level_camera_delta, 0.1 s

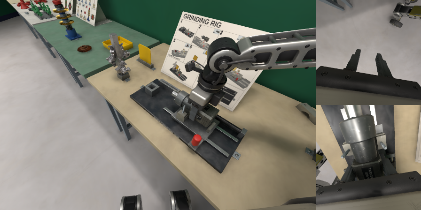R 141 355 269, -1 100 1, 70 0 71, 56. L -438 180 203, 0 100 0, 27 0 -96, 40. Base. Head -5 50. Camera 439, 0 77 64, 100 0 0

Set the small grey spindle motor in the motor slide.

R500515499501500500490 L500500499 B500500500 E501500
